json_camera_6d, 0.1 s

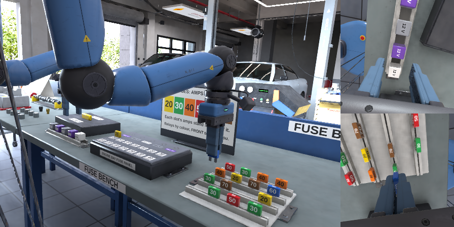R 112 93 656, -4 98 17, -65 10 -75, 8. L -392 -7 1018, -5 98 18, 65 -10 75, 44. Base. Camera 1176, 5 -98 -18
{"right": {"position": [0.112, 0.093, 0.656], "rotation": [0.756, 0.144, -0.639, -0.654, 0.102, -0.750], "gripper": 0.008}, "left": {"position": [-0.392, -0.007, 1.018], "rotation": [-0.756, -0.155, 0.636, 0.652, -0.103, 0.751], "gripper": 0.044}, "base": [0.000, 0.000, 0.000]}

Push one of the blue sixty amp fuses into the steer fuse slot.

{"right": {"position": [0.070, 0.084, 0.688], "rotation": [0.755, 0.151, -0.638, -0.653, 0.102, -0.750], "gripper": 0.000}, "left": {"position": [-0.392, -0.007, 1.018], "rotation": [-0.756, -0.155, 0.636, 0.652, -0.103, 0.751], "gripper": 0.044}, "base": [0.000, 0.000, 0.000]}
